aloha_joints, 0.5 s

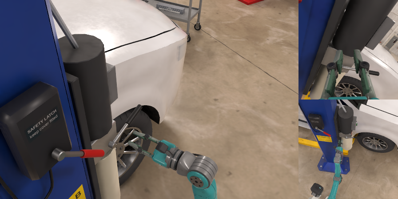R joints -23 64 103 3 -76 -31, 1019 320 1469, 90 44 0, 38 -78 50, 24. Camera 465 618 2194, 64 -40 -66, -53 -85 1
[-0.404, 1.110, 1.790, 0.057, -1.330, -0.539, 0.25]

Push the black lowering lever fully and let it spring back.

[-0.222, 1.043, 1.708, 0.256, -1.191, -0.475, 0.00]
